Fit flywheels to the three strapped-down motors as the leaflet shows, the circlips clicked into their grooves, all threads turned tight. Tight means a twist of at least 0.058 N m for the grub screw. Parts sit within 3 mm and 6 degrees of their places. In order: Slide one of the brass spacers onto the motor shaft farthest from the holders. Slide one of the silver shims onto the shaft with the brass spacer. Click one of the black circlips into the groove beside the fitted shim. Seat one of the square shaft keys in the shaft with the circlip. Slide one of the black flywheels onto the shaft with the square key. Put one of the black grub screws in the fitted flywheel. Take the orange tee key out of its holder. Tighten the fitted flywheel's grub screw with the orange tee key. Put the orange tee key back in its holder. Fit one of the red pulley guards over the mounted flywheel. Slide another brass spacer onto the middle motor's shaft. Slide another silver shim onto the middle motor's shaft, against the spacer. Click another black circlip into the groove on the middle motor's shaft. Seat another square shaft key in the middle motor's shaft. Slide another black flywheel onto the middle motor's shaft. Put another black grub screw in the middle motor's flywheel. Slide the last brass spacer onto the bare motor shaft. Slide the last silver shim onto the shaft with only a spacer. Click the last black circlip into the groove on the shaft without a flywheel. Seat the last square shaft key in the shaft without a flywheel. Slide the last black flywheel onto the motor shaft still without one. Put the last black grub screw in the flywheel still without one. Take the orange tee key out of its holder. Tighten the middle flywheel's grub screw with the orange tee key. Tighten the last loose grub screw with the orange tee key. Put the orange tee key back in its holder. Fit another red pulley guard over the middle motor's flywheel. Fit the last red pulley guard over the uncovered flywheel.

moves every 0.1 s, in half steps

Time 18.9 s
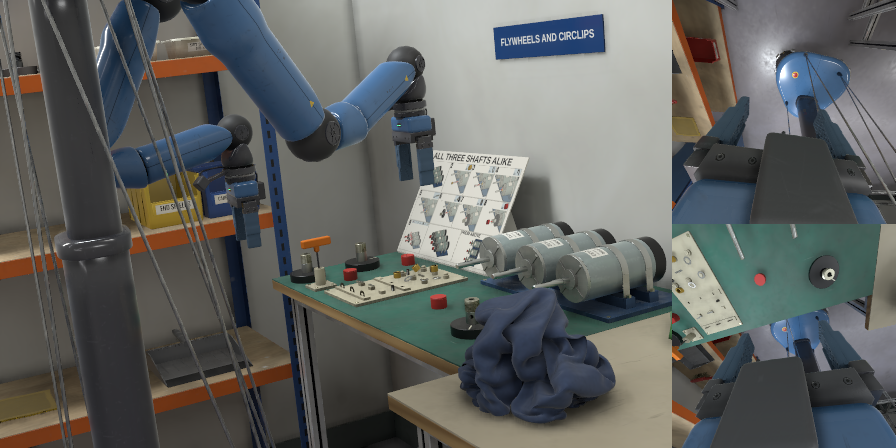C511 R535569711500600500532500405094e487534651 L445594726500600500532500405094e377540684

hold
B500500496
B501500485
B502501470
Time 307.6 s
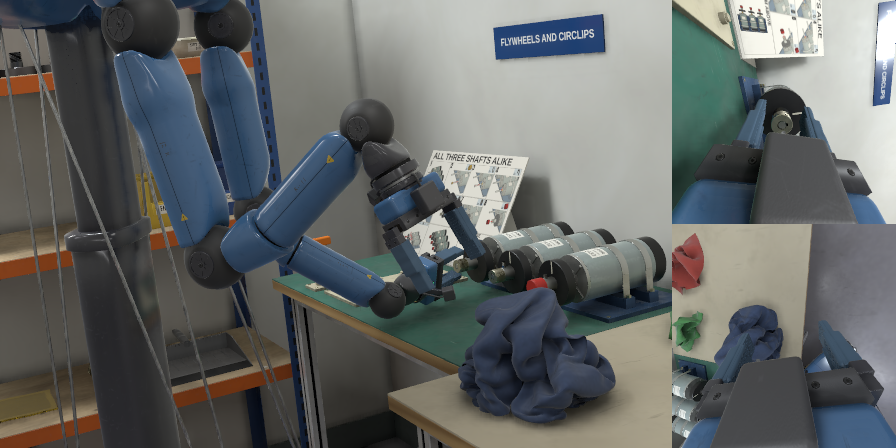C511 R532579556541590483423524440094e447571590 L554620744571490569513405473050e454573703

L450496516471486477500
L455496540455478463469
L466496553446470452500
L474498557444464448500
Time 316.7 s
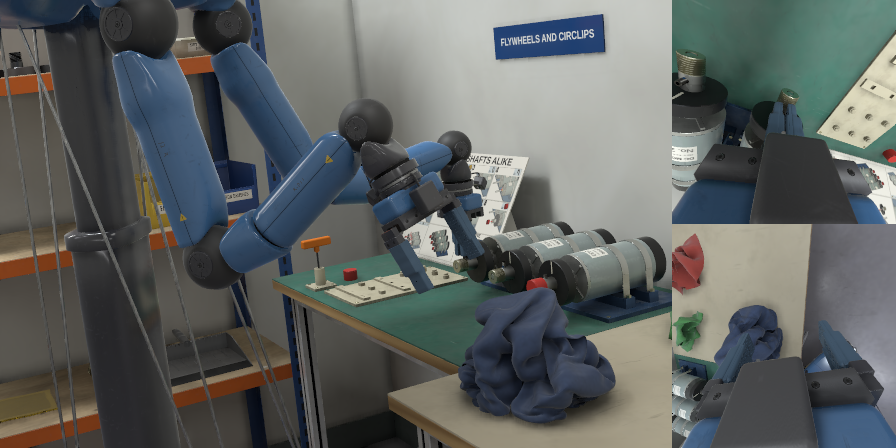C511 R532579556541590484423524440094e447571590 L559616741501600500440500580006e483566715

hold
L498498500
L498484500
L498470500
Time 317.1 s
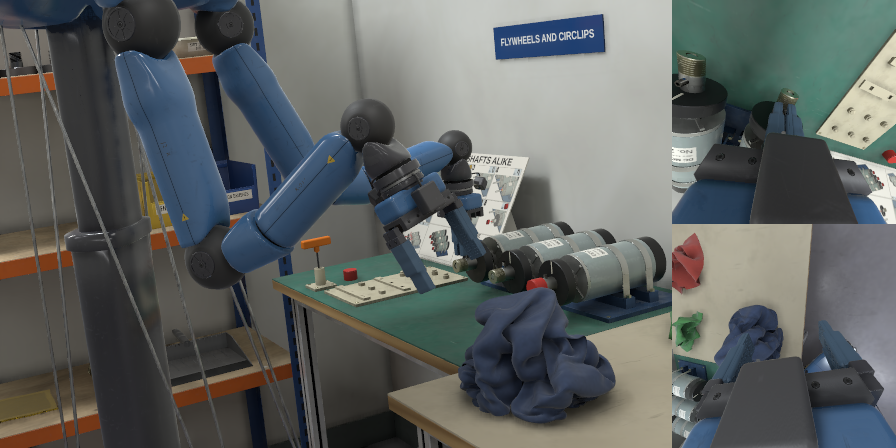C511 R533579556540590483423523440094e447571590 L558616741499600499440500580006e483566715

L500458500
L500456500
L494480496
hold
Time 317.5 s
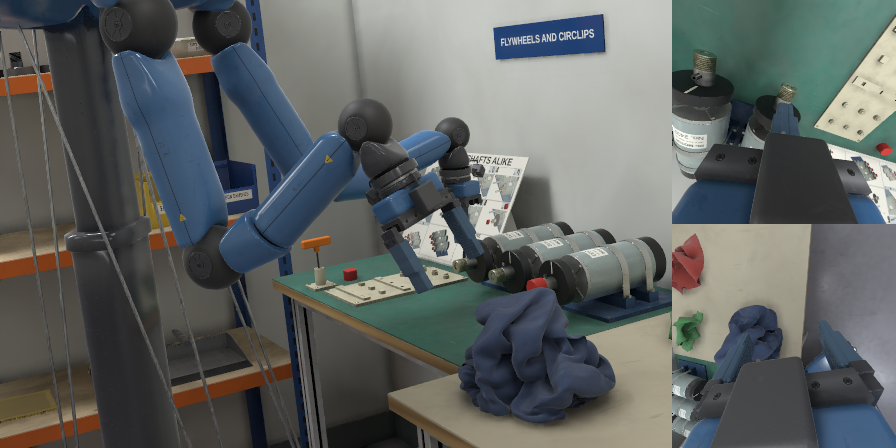C511 R532579556541590484423524440094e447571590 L558609740500600500440500580000e484565715

hold
L502502502
L500500500500500500516
hold
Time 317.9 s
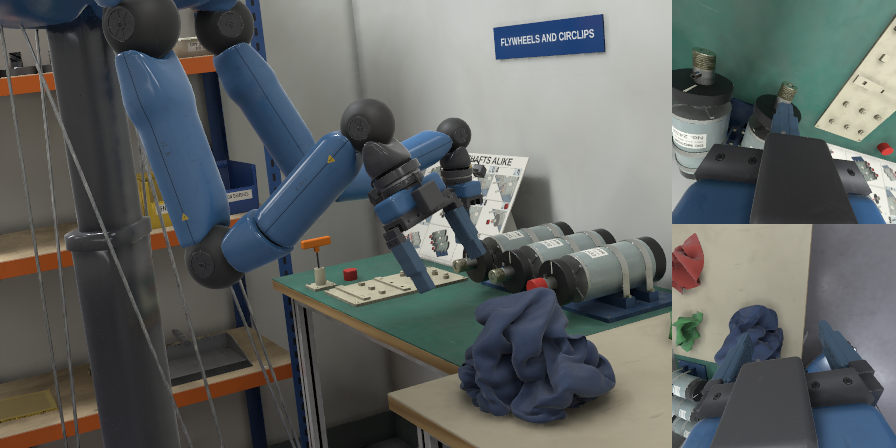C511 R532579556541590483423524440094e447571590 L559609741500600500440500580000e484565715

hold
hold
hold
hold
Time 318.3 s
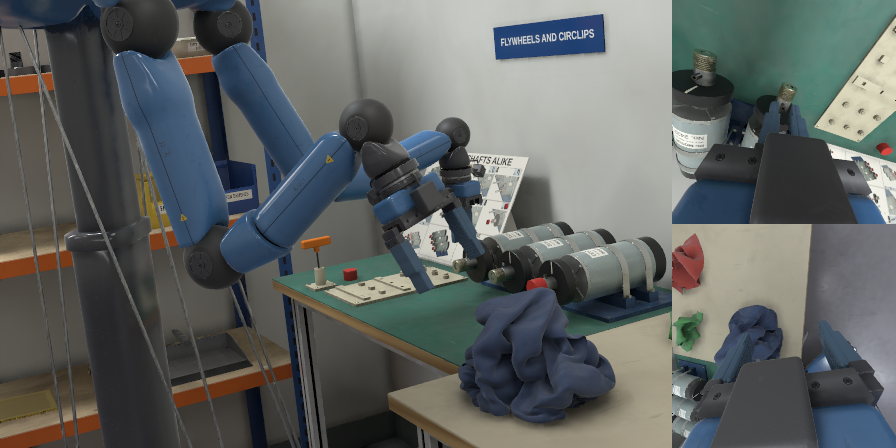C511 R532579556541590483423524440094e447571590 L558609740500600500440500580016e484565715

hold
hold
L500498500
hold
hold
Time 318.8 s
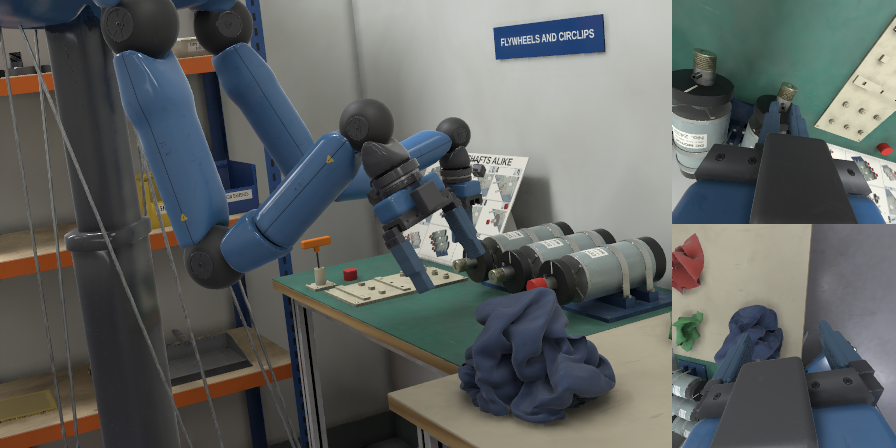C511 R532579556541590483423524440094e447571590 L559609740500600500440500580016e484565715

L500512506
L500522512
L500520512
L502514508
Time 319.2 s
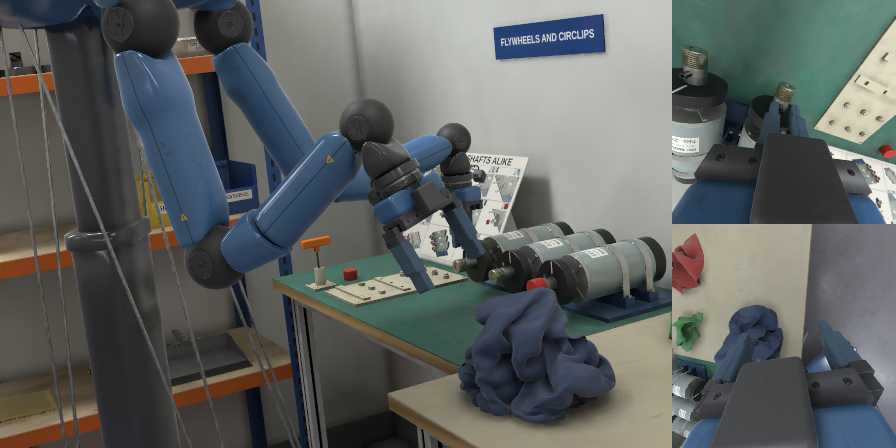C511 R532579556541590483423524440094e447571590 L559613742500600500440500580016e484565716

L506508506
L508502504
L506498504
L506500504
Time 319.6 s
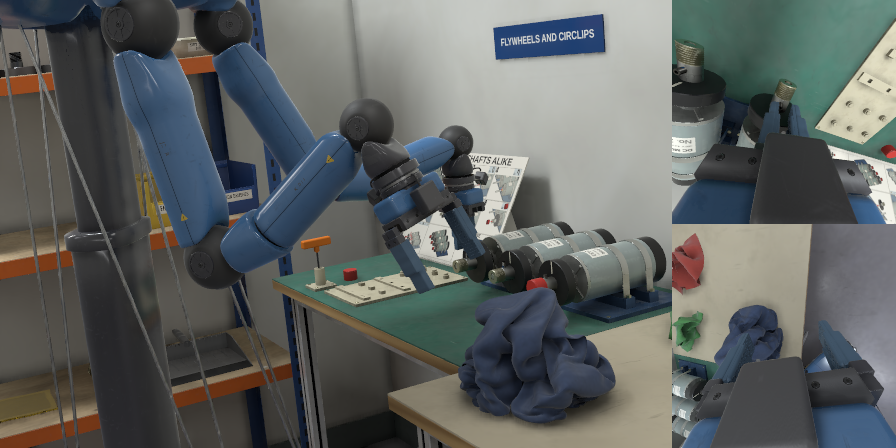C511 R532579556541590483423524440094e447571590 L560614743500600500440500580016e485565717

hold
hold
hold
L496492498
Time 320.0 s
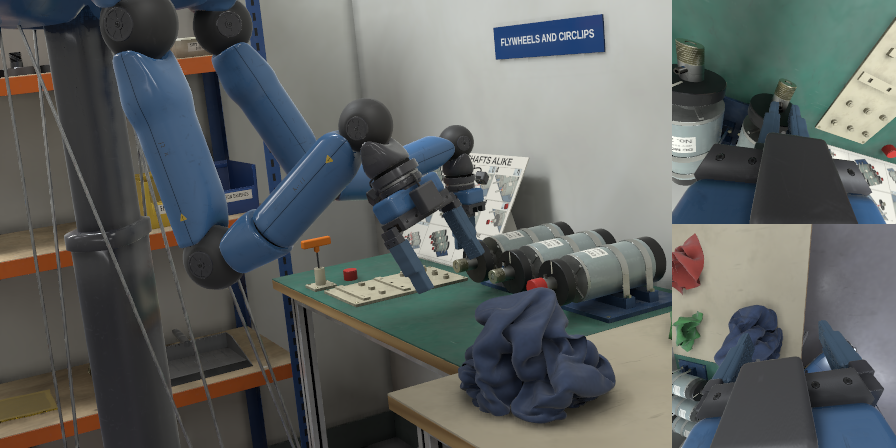C511 R532579556541590484423524440094e447571590 L560613743500600500440500580016e486564717

L488482496
L488478494
L492478496
L494486498
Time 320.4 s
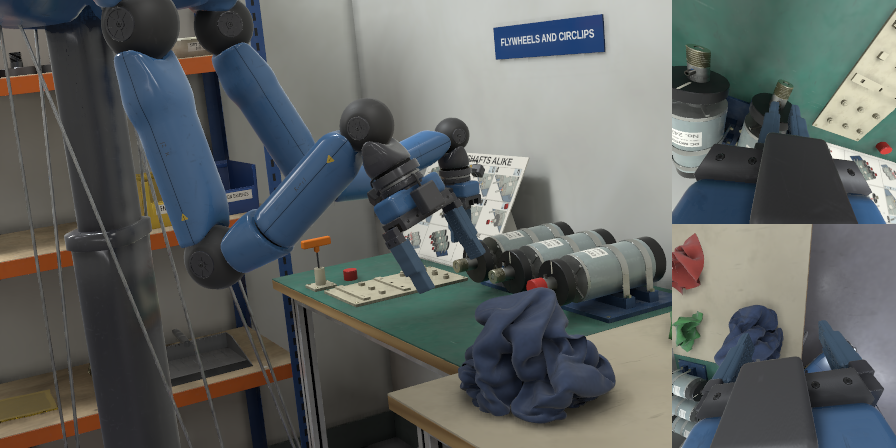C511 R532579556541590483423524440094e447571590 L558609743500600500440500580016e484565716

hold
hold
hold
R500496500 L500496500
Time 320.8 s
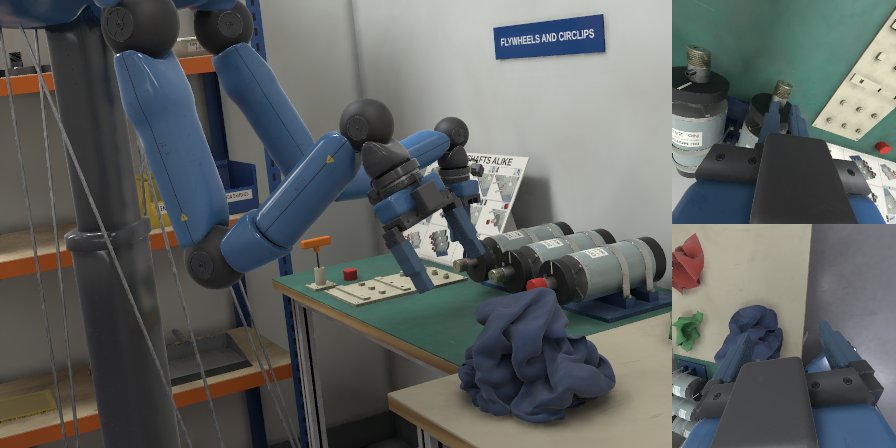C511 R532579556541590483423524440094e447571590 L558609743500600500440500580016e484565716

R500482500e500482500 L500482498e500482500
R498466500e498464500 L500466498e500464500
R498454500e500456500 L500454500e500456500
R498450500e506458498 L498450500e502458500
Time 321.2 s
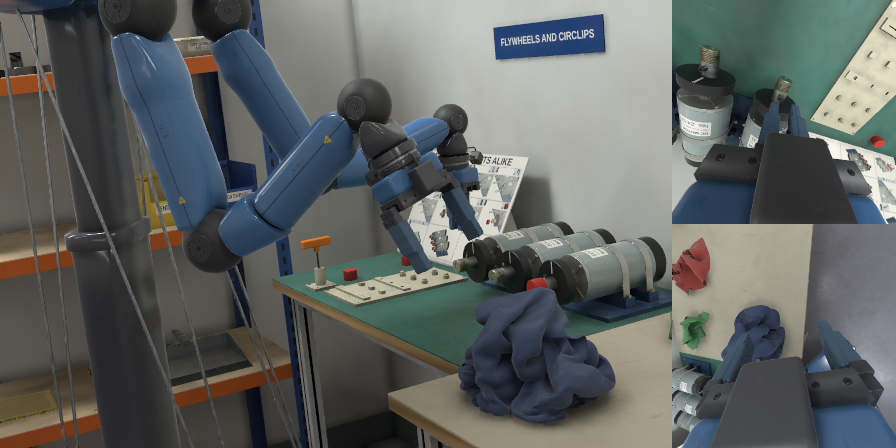C511 R532571556541590483423524440094e447565590 L558600742500600500440500580016e484559716

R500452500e506460498 L500452500e502460500
R500458500e502460500 L500458500e500460500
R500464500e498460502 L500464500e500460500
R500476500e492464502 L500476500e498464500
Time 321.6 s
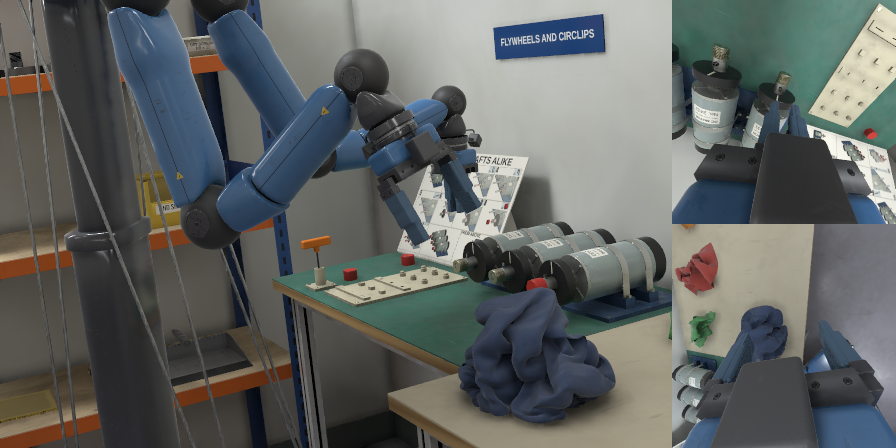C511 R532562556541590483423524440094e448556590 L558592742500600500440500580016e484550716

hold
hold
hold
hold
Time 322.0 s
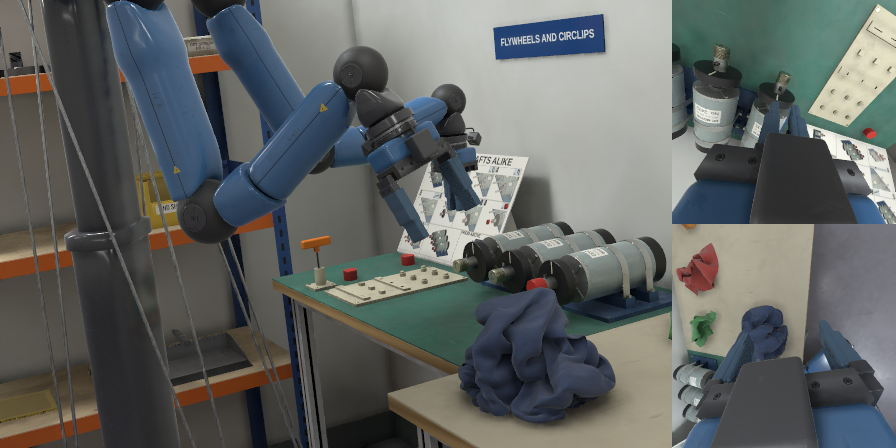C511 R532561556541590483423524440094e447554590 L558591742500600500440500580016e484548716

hold
L479500517502492498500
L453502536502484494540
L428504554502472492540
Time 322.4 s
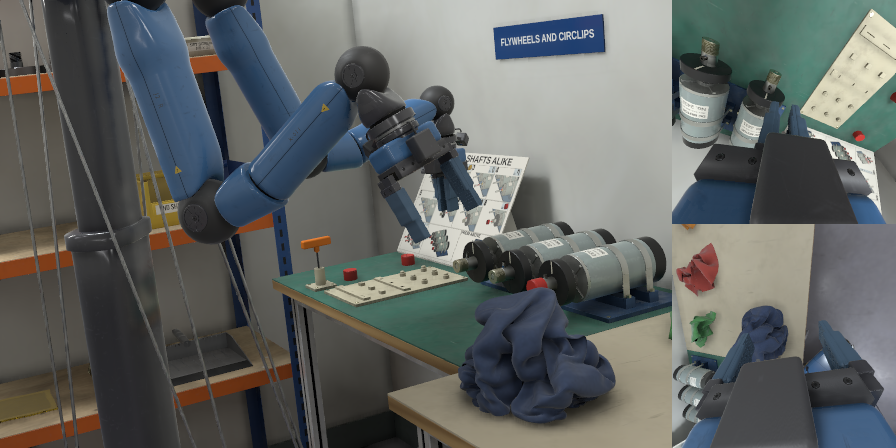C511 R532562556541590484423524440094e447554590 L551592748503600501433501574016e479549716

L410506569504462492540
L400506575504456494540
L401506577502452494540
L401508577502450496540
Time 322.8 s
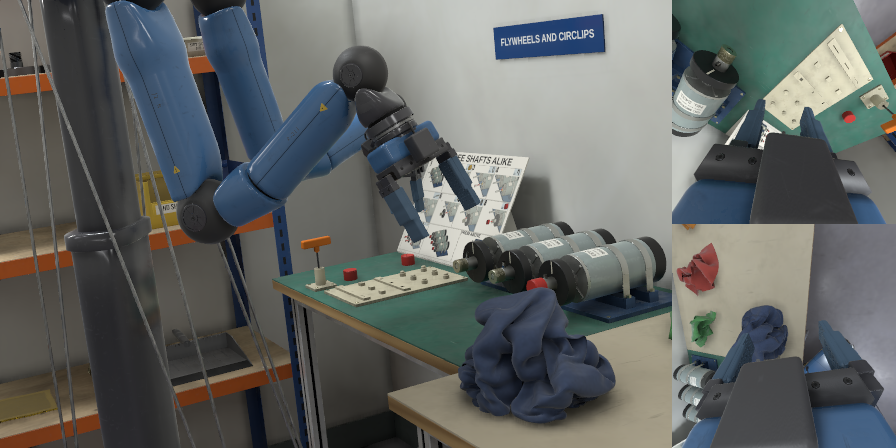C511 R532561556541590484423524440094e447554590 L529593764508600505411505546059e465553715

L399508577502448498540
L397508578502444498528
L397508578502444498500
L397510580502444498500
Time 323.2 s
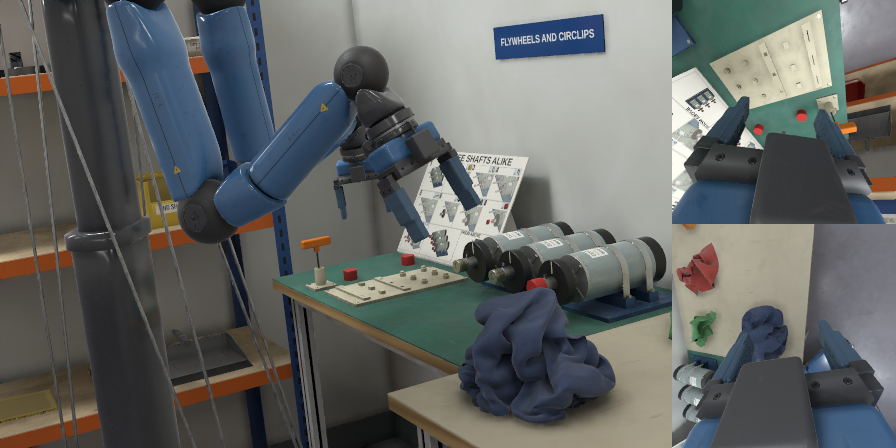C511 R532561556541590484423524440094e447554590 L506595782507599508400507506094e457555714

L397512580500446500500
L399514577498448502500
L402518573496452502500
L416526561494460504500
